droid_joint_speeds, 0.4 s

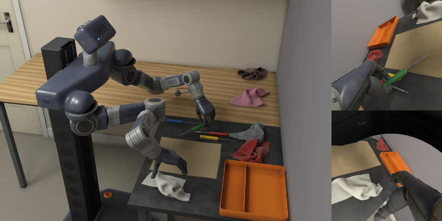R joints -34 86 77 113 -54 -115 -102, 440 -240 142, 0 0 -100, 82 58 0, 96, tips 15 -12 123, 21 106 124, 4 106 125, -13 107 122, -28 104 102. L joints 64 55 -67 105 65 -81 -14, 482 228 68, 3 3 -100, -76 65 0, 12, tips 14 -33 124, 20 -60 126, 4 -60 125, -12 -53 122, -28 -55 109. Torso joints 466. Base. Camera 761 -1295 1129, -25 81 -54, 96 29 -1

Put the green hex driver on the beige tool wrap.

[0.00, 0.00, 0.00, 0.00, 0.00, 0.00, 0.00, 0.00, 0.000, 0.000, 0.000, 0.000, 0.000, 0.000, 0.000, 0.000, 0.000, 0.000, 0.000, 0.000, 0.000, 0.000, 0.000, 0.04, -0.19, -0.25, 0.63, -0.66, -0.20, 1.06, 1.00, 0.000, 0.000, 0.000, 0.000, 0.000, 0.000, 0.000, 0.000, 0.000, 0.000, 0.000, 0.000, 0.000, 0.000, 0.000, 0.000, 0.000, 0.000, 0.000]
